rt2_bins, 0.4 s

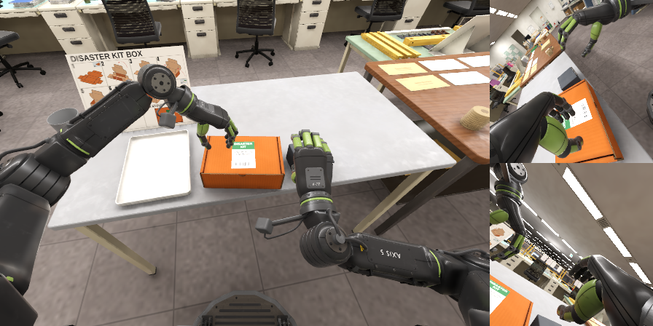R 437 -125 995, 86 -3 -51, 51 2 86, 60, tips 15 9 124, 21 84 126, 4 84 125, -13 85 122, -28 87 110. L 513 74 951, 2 -2 -100, -18 98 -2, 41, tips 15 -19 124, 21 -75 126, 4 -75 126, -13 -74 122, -28 -77 109. Base. Head 0 50. Camera 100 -1 1363, 64 0 -77, 0 -100 0

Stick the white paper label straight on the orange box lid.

0 128 129 128 128 128 128 96 128 128 128 128 128 128 128 128 128 128 128 128 128 128 128 134 187 151 105 125 181 147 128 128 128 128 128 128 128 128 128 128 128 128 128 128 128 128 128 128 128 128
